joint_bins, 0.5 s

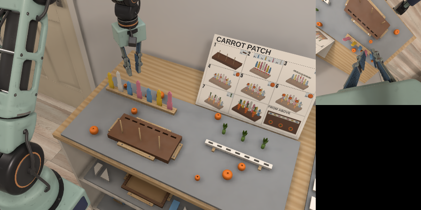R joints -8 34 -5 91 3 56 -53, 563 40 244, -1 0 -100, -82 57 1, 23. Torso joints 440. Base. Camera -95 -427 912, 59 34 -73, 47 -88 -3

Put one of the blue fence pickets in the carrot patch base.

125 165 147 85 116 134 84 42 128 128 128 128
